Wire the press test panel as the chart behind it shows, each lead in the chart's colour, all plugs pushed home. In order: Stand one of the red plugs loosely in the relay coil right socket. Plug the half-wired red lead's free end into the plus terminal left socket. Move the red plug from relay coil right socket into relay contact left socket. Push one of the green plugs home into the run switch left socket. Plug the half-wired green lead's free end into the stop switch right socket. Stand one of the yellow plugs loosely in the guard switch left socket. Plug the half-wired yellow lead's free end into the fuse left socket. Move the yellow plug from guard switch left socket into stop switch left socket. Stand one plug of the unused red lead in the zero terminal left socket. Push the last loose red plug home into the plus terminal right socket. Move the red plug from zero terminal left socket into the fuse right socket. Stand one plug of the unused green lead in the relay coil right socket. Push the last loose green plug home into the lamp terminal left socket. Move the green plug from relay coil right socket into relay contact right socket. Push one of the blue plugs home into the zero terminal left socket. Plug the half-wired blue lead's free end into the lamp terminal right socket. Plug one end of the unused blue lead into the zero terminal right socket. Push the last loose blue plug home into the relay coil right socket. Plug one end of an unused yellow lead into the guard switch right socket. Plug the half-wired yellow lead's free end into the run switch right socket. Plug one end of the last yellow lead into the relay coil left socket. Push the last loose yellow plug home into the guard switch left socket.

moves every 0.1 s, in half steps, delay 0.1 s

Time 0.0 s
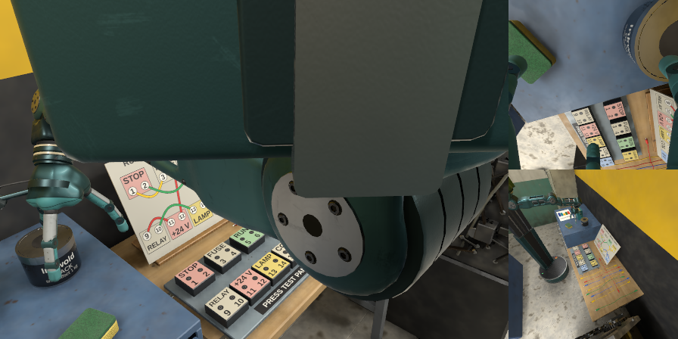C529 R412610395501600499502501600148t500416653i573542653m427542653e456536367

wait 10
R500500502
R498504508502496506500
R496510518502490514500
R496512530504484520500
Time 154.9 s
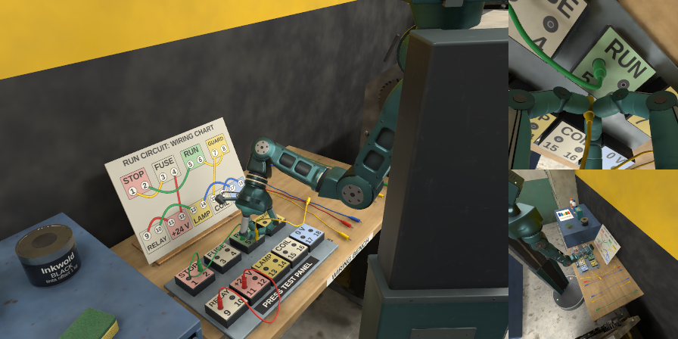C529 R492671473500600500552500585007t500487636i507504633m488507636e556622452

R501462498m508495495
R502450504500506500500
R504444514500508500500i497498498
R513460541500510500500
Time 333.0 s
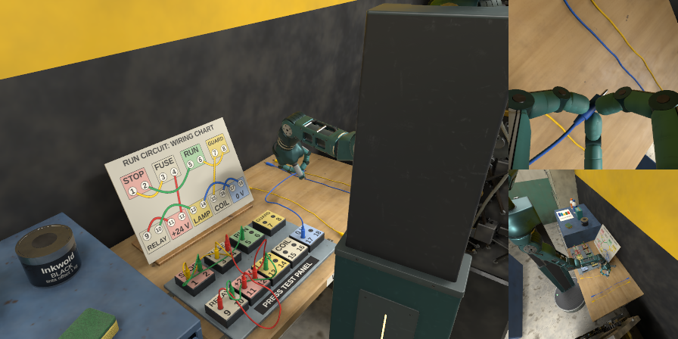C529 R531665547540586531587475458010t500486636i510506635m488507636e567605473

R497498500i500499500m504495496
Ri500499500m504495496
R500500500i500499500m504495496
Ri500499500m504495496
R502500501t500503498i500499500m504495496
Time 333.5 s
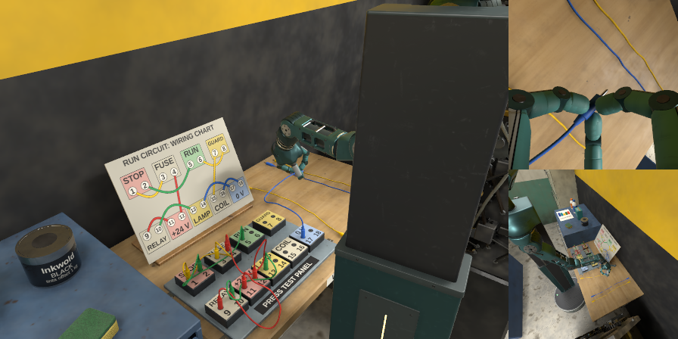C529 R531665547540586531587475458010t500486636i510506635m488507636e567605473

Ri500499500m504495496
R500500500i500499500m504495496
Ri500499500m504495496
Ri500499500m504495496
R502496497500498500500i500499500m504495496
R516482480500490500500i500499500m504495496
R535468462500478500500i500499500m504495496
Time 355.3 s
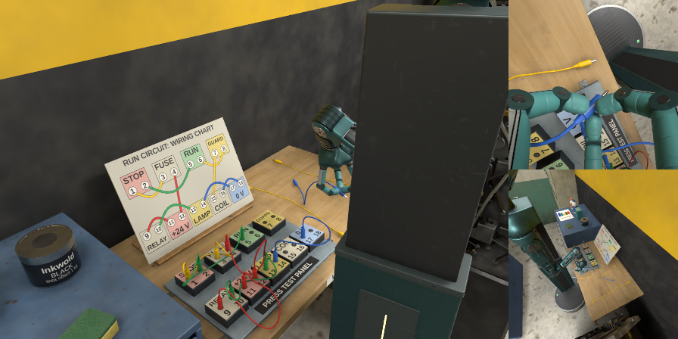C529 R547648487517598489486491401010t500486636i511506636m488507636e587614447

R402510527510506513500t500505497i497499499m508493493
R412528524510506513500t500505496i496499498m508493492
R429558518510504516500t500506496i496499498m509493492
R456578511509504515500i497499499m508493493
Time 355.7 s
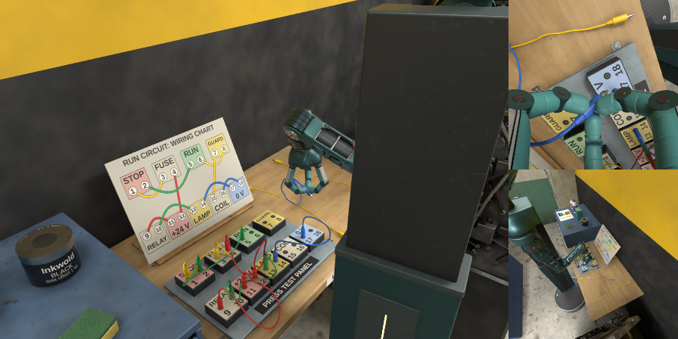C529 R526653493507600496482497402009t500486636i509505635m488507636e577613451

R483586502507504511500t500505497i499500500m508493493
R501582498505502507500i499501501m507493493
R507566498i500501501m507493493
R507544495i500501501m507493493
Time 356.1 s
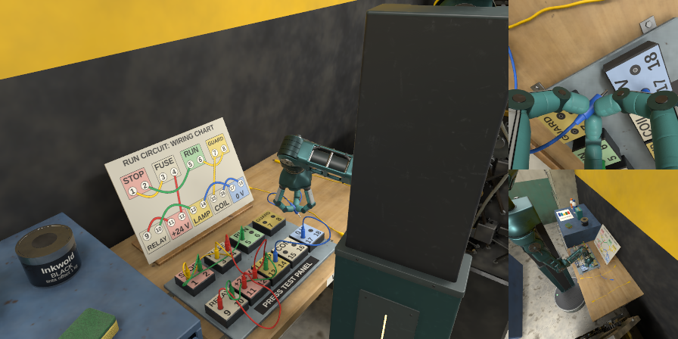C529 R522669494501600500481500402009t500486636i509505634m488507636e579613450

R508520493t500503498i502502502m505494495
R512502492i502502502m504495496
R514492488t500501500i500500499m503497498
R516488487t500502499i498499498m504497497
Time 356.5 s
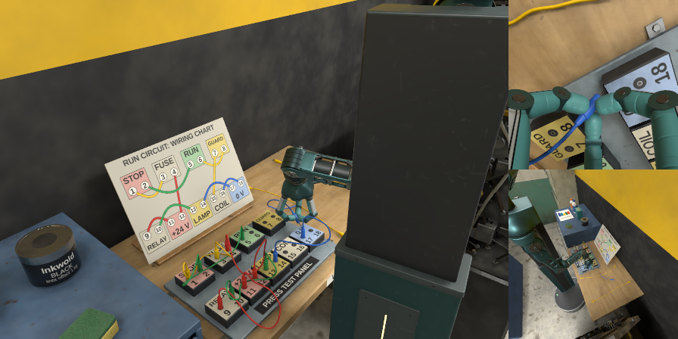C529 R524674492500600500481500402010t500486636i511506636m488507636e582613448

R516490487m505496496
R513494487t500503498m505496496
R514496488m505496496
R512498492
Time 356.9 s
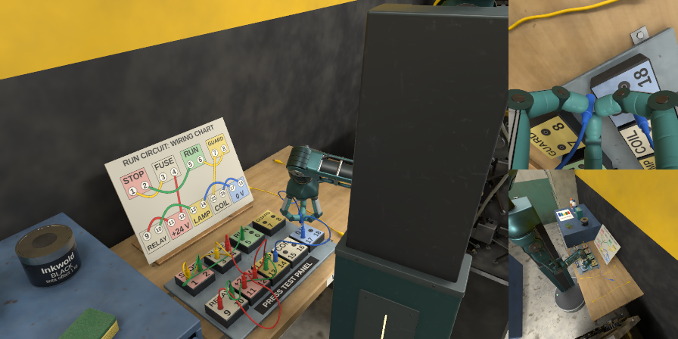C529 R527673489500600500481500402009t500485636i509505634m488507636e585614447

hold
R500496500i501500500m503497497
R495488503t500504497i499499499m504496496
R495480503500502500500t500505497i498499498m505496496
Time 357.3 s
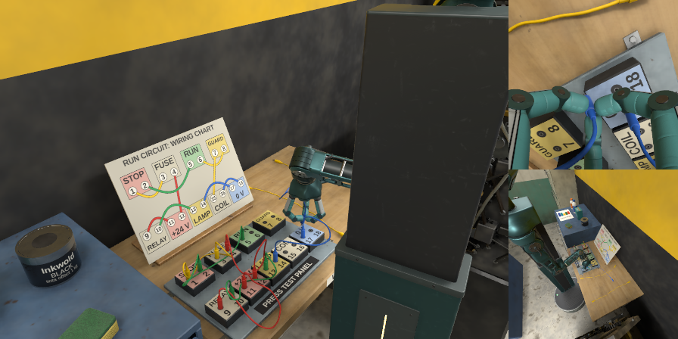C529 R528672489500600500481500402009t500486636i509505634m489507635e585614447

R500478497500504500500t500505497i497498498m505495496
R508482486500508500500m505495496
R520492475500516500500m505496496
R525498469500522500500m505496496
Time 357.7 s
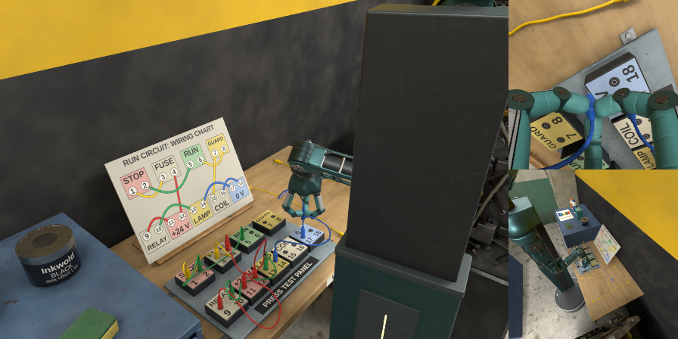C529 R529668487500600500476500403008t500486636i509505633m489506635e587614446

R521500471500520500500m505496496
R513502480500514500500m505496496
R507502491m505496496
Rm505496496
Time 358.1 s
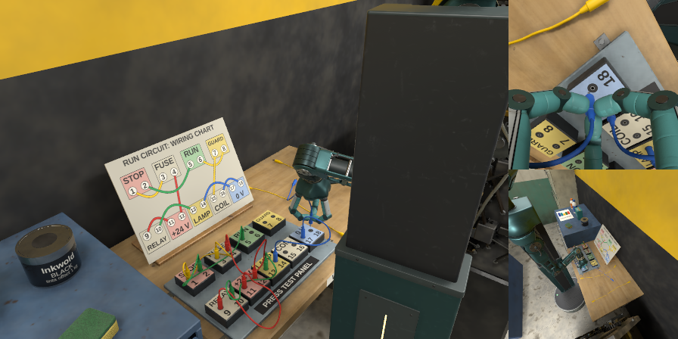C529 R533668482500600501464500407008t500486636i509505633m489507635e590614445

Rm505496497
Rt500505497m505496497
Rm505496496
Rm505496496
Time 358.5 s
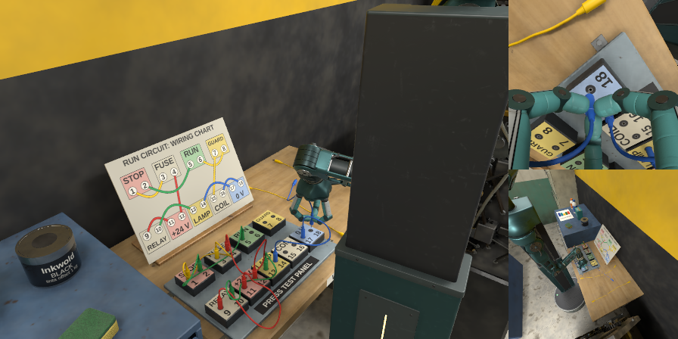C529 R533668482500600500464500407008t500486636i509505634m489506635e589614445

Rt500505496m505495496
R499502502493500499500t500509493i493495494m510493491
R499508504486500499500t500512490i488493490m514490487
R499510504487500497500m514490488
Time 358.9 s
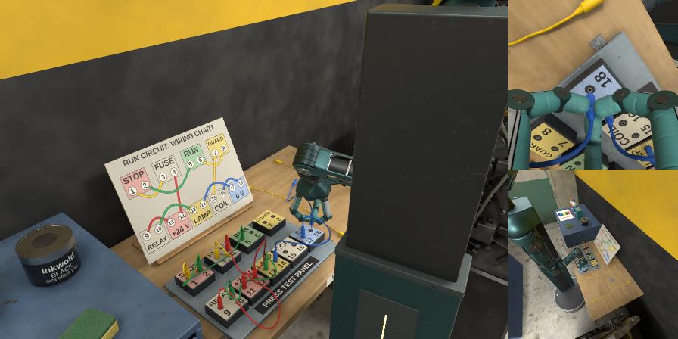C529 R533668482500600497464497407007t500487635i508505633m489506635e589614445

R496508502m514490488
R496508499m514490488
R498508499i489493491m514490487
R500508500m514490487
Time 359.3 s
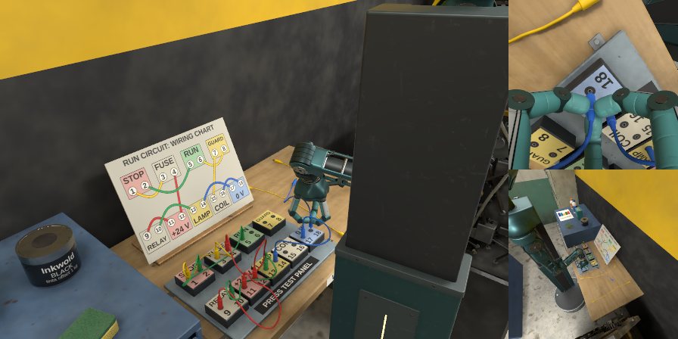C529 R532671482501600492463493407007t500487635i508505633m489506635e587614446

R500508500
hold
Rt500512490i488493491m515490487
Ri489493491m514490487
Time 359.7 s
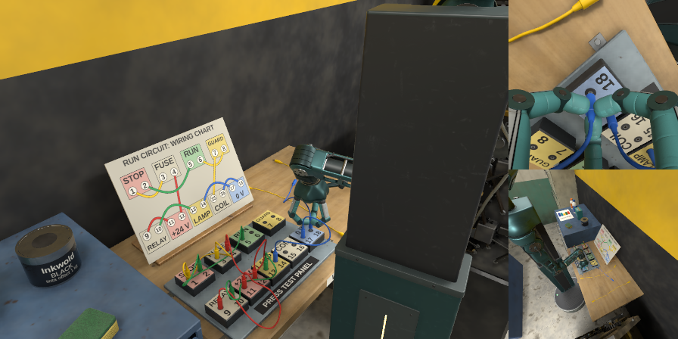C529 R532672482501600493463493407007t500487635i508505633m489506635e587614446

Rm514490487
Rm514490487
Rm514490487
hold
R503504500
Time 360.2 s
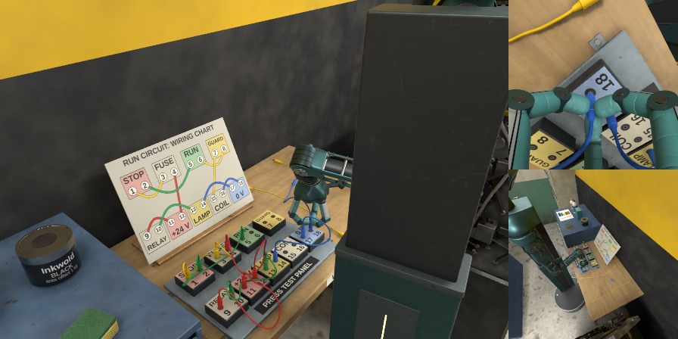C529 R532672482501600493463494407007t500487635i508505633m489506635e587614446

R504506498
R504506498t500513490i487492490m516490486
R501504498t500515488i485491487m518488483
Rt500516486i483490484m520487480
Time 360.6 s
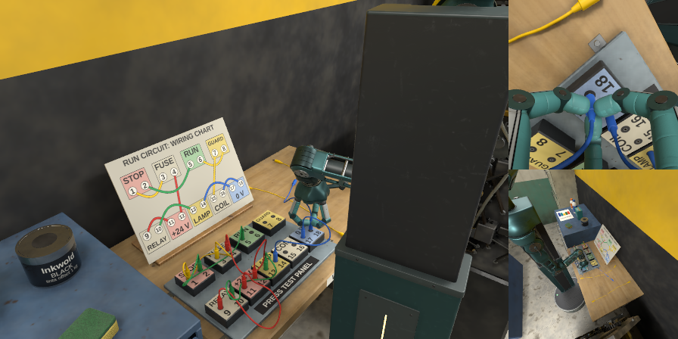C529 R533672482501600493463494407007t500487635i508505633m489506635e587614446

Rt500517486m520487480
Rm520487480
Rm521487480
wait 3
Rt500520481i478487477m525485473
R501506498t500521480i477486475m526484471
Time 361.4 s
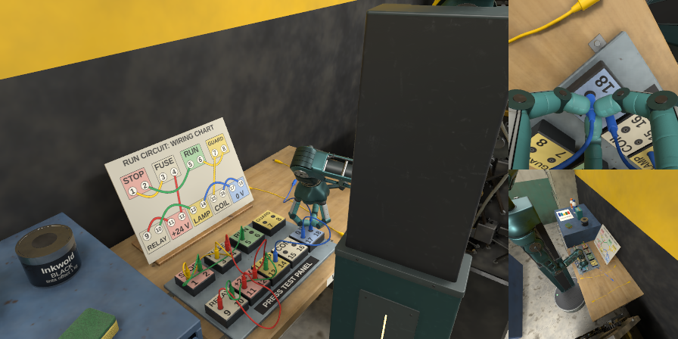C529 R533673482501600493463494407007t500487635i509505633m489507635e587614446

R501510498
R501514498t500521480
R501516498
R502516497
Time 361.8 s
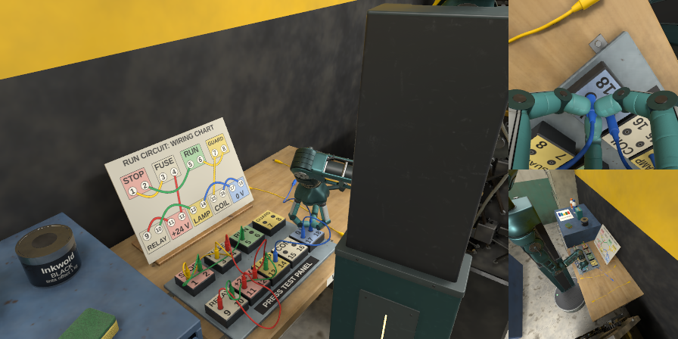C529 R532674482501600493463494407007t500488634i509505634m488507635e587614446

R502516497
hold
Rt500520483i476486474
hold
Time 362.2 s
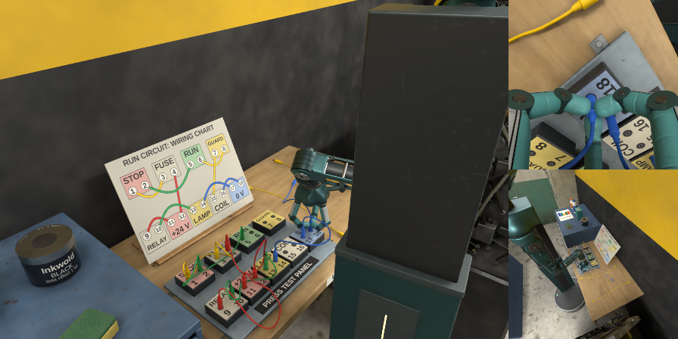C529 R533674482501600493463494407007t500488634i509505633m488507634e587614446

hold
R501508498t500511492i486492488m516491487
R501500498t500501500i499500500m501500500
R501496498500500500500t500499500i501500500m499500500
R501490498t500498499
R500472500t500498499i502501500m498501500
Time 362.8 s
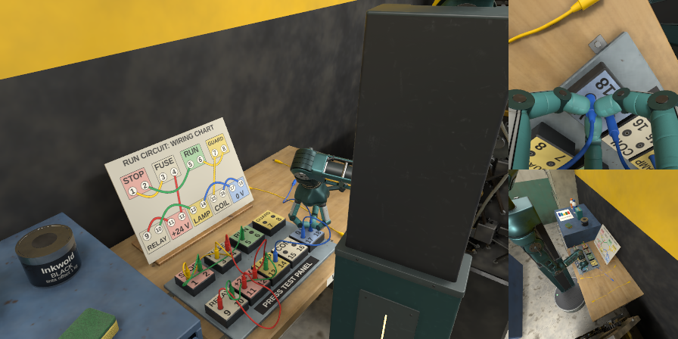C529 R533674482501600493463494407010t500486635i509505634m487507635e588614446

R500452500t500498499i502501500
R499432502502500501500t500492501i509505501m493504500
R499418504503500502500t500497502i505503502m497502501
R499414517505500504500t500497502i505503502m498501501
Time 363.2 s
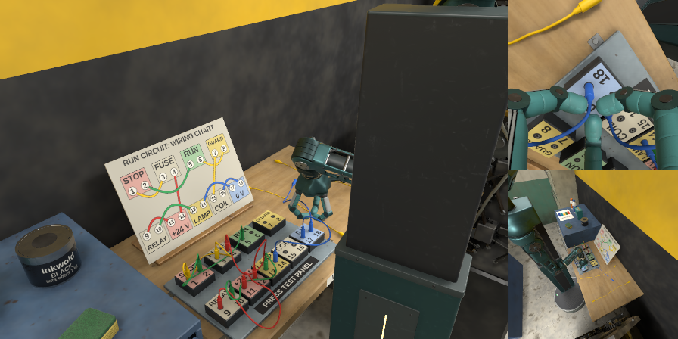C529 R533662482500600494464495407020t500481635i514508634m484509635e587614446

R500416536506502502500m500500501
R501426554506504502500
R501438570507504501500
R499448578506506499500
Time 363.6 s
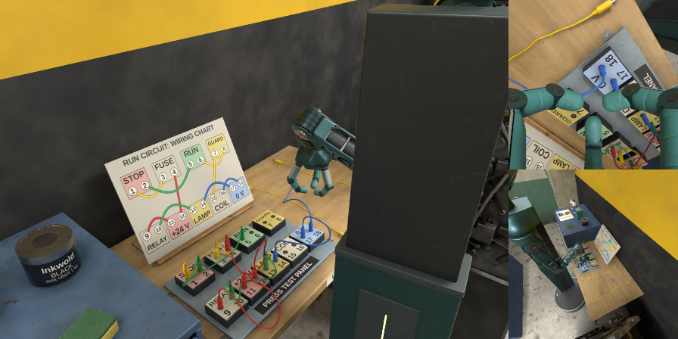C529 R533644491497600499462498408023t500480636i517510636m483510636e580613450

R497456584506506499500
R499460588506506499500
R500462587506506499500
R499464581506506499500
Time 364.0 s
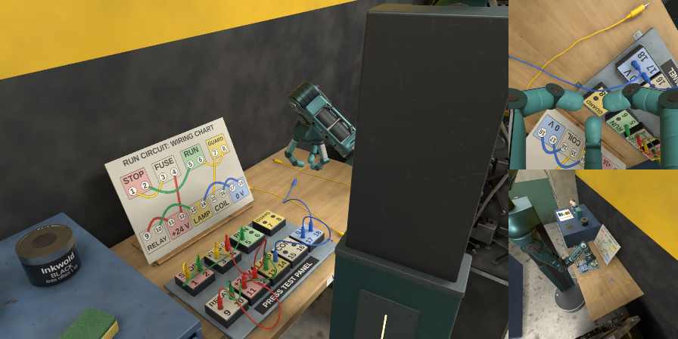C529 R532634510497600502458501409023t500480636i517510636m483510636e571610460

R499468576506506499500
R500474561506506499500
R501482544
R500490523503502500500
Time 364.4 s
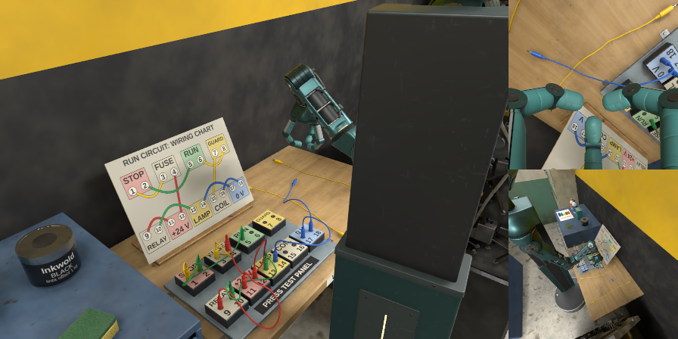C529 R532628525498600506454504411023t500480636i517510636m483510636e565606469

hold
hold
hold
R500500500
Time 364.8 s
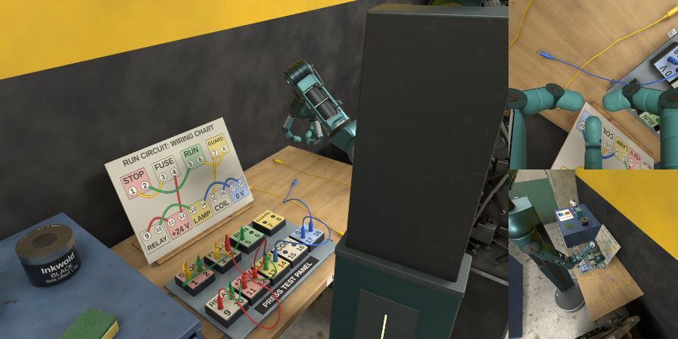C529 R532627527498600506454505412023t500480636i517510636m483510636e565606469

hold
R500504500
R500514500e500516500
R500530500e500532500
R500542500e501542498
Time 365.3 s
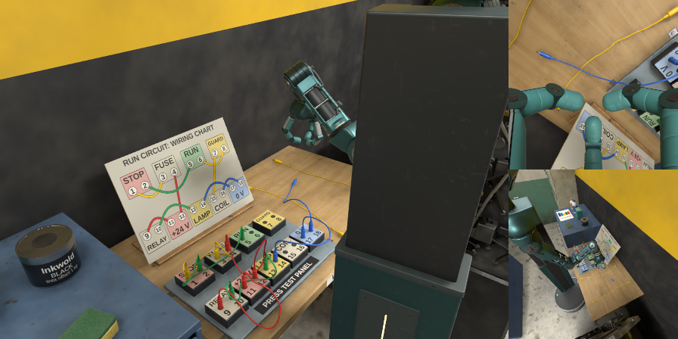C529 R532630527498600506454505412023t500480636i517510636m483510636e565609469

R500552500e504544495
R500550500e504544495
R500542500e501542498
R500540500e500542500
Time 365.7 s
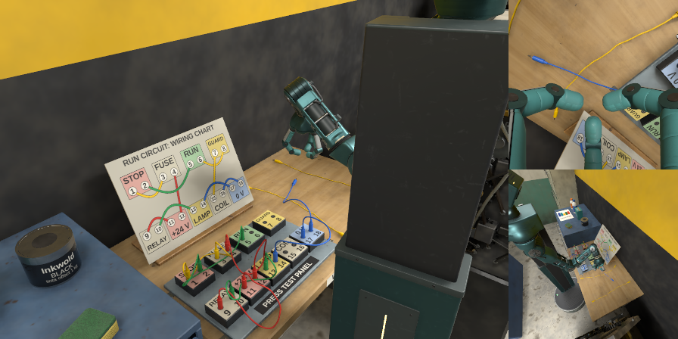C529 R532639527498600506454505412023t500480636i517510636m483510636e566616469

R500540500e500542500
R500538500e500540500
R500536500e500540500
R500536500e499540502
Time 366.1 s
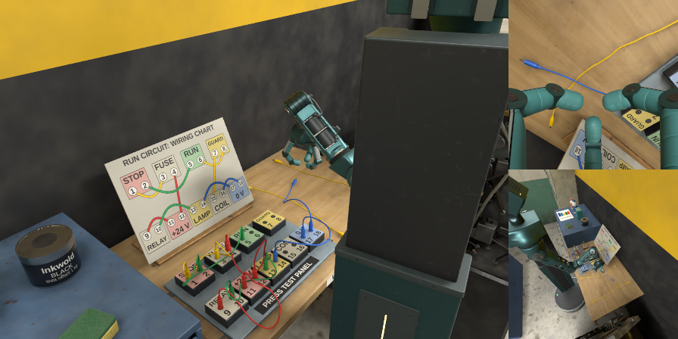C529 R532648527498600506454505412023t500480636i517510636m483510636e566626469

R500528500e496538505
Re498522503
R500502500
hold
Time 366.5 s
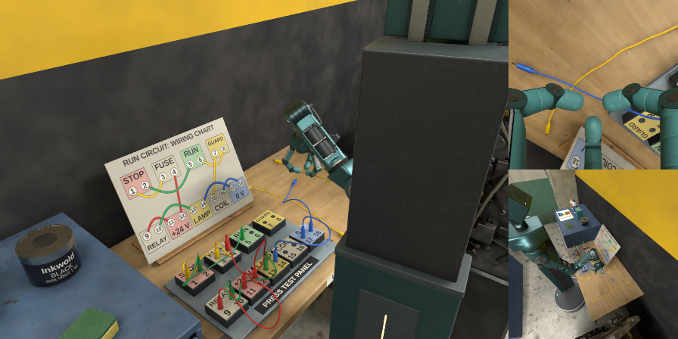C529 R532654527498600507454505412023t500480636i517510636m483510636e565633469

hold
hold
R495512522505498497500
R491526547512496494500
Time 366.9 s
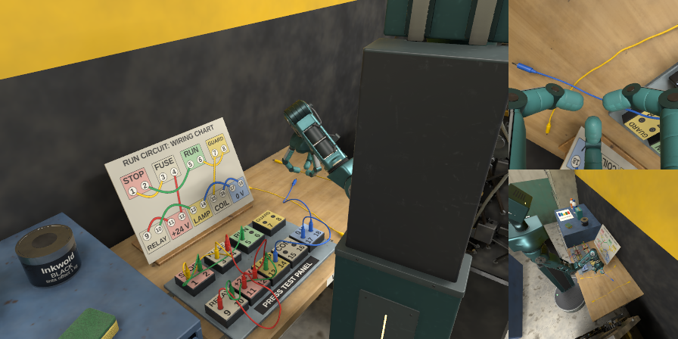C529 R531655529499600508454507411023t500480636i517510636m483510636e565632470

R484538569523494487500
R480546586532490482500
R477550594539488480500
R477550594539488480500
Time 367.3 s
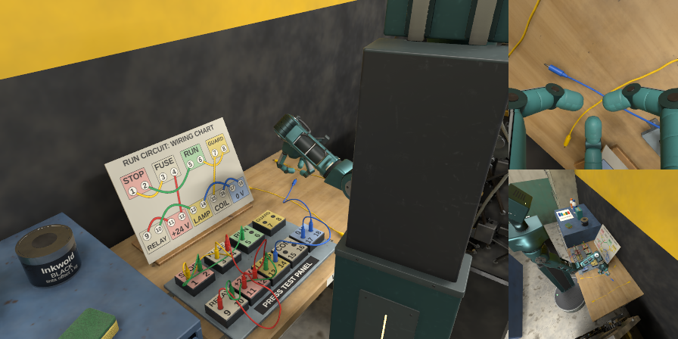C529 R528664547510595529462531413023t500480636i517510636m483510636e562631471

R481542579534490483500
R484532562526492487500
R490518533515494494500
R497506510
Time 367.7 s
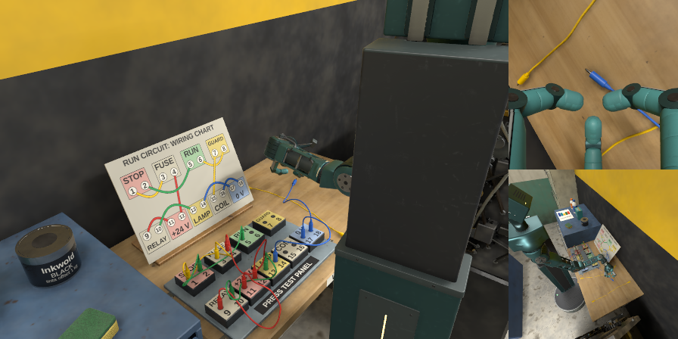C529 R524671561517587546471549418023t500480636i517510636m483510636e558628475

hold
hold
hold
hold
R508516512500502500500
